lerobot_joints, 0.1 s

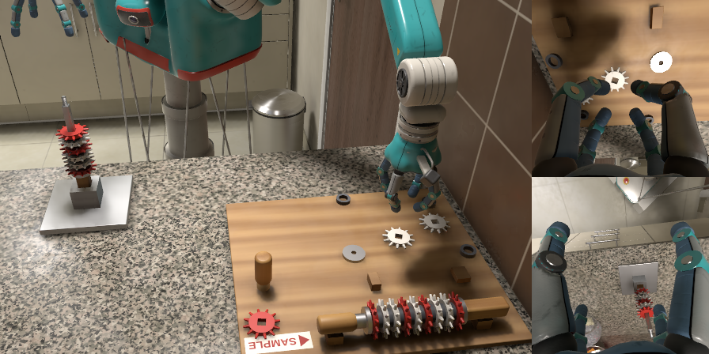R joints 100 13 -52 86 97 -110 5, 349 60 1178, 0 0 -100, 0 100 0, 126, tips 0 -73 123, 72 0 123, 0 72 123, -72 0 123. L joints 44 123 -95 76 -45 60 -50, 137 779 1008, -1 0 -100, 100 3 -1, 36, tips 0 25 123, 24 0 123, 0 -24 123, -24 0 123. Torso joints 499. Base. Camera 801 1115 1568, -57 -57 -59, -70 71 0
{"right_j1.pos": 99.9, "right_j2.pos": 12.9, "right_j3.pos": -52.3, "right_j4.pos": 85.8, "right_j5.pos": 96.6, "right_j6.pos": -110.1, "right_j7.pos": 5.3, "right_grip.pos": 100, "right_thumb_x.pos": 0.0, "right_thumb_y.pos": -72.6, "right_thumb_z.pos": 123.2, "right_index_x.pos": 72.4, "right_index_y.pos": 0.0, "right_index_z.pos": 123.3, "right_middle_x.pos": 0.0, "right_middle_y.pos": 72.4, "right_middle_z.pos": 123.3, "right_ring_x.pos": -72.4, "right_ring_y.pos": 0.0, "right_ring_z.pos": 123.3, "left_j1.pos": 44.2, "left_j2.pos": 123.1, "left_j3.pos": -95.4, "left_j4.pos": 76.0, "left_j5.pos": -44.9, "left_j6.pos": 59.8, "left_j7.pos": -49.7, "left_grip.pos": 28, "left_thumb_x.pos": 0.0, "left_thumb_y.pos": 24.6, "left_thumb_z.pos": 123.4, "left_index_x.pos": 24.1, "left_index_y.pos": 0.0, "left_index_z.pos": 123.2, "left_middle_x.pos": 0.0, "left_middle_y.pos": -24.4, "left_middle_z.pos": 123.2, "left_ring_x.pos": -24.5, "left_ring_y.pos": 0.0, "left_ring_z.pos": 122.9, "t1.pos": 498.9, "forward.pos": 0.0, "left.pos": 0.0, "turn_left.pos": 0.0}

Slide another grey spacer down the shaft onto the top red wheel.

{"right_j1.pos": 99.9, "right_j2.pos": 12.9, "right_j3.pos": -52.2, "right_j4.pos": 85.8, "right_j5.pos": 96.6, "right_j6.pos": -110.1, "right_j7.pos": 5.3, "right_grip.pos": 100, "right_thumb_x.pos": 0.0, "right_thumb_y.pos": -72.5, "right_thumb_z.pos": 123.2, "right_index_x.pos": 72.3, "right_index_y.pos": 0.0, "right_index_z.pos": 123.3, "right_middle_x.pos": 0.0, "right_middle_y.pos": 72.3, "right_middle_z.pos": 123.3, "right_ring_x.pos": -72.3, "right_ring_y.pos": 0.0, "right_ring_z.pos": 123.3, "left_j1.pos": 43.3, "left_j2.pos": 127.1, "left_j3.pos": -103.5, "left_j4.pos": 80.1, "left_j5.pos": -39.3, "left_j6.pos": 53.9, "left_j7.pos": -58.4, "left_grip.pos": 28, "left_thumb_x.pos": 0.0, "left_thumb_y.pos": 24.5, "left_thumb_z.pos": 123.4, "left_index_x.pos": 23.9, "left_index_y.pos": 0.0, "left_index_z.pos": 123.5, "left_middle_x.pos": 0.0, "left_middle_y.pos": -24.3, "left_middle_z.pos": 123.3, "left_ring_x.pos": -24.4, "left_ring_y.pos": 0.0, "left_ring_z.pos": 123.0, "t1.pos": 499.0, "forward.pos": 0.1, "left.pos": 0.1, "turn_left.pos": 0.0}
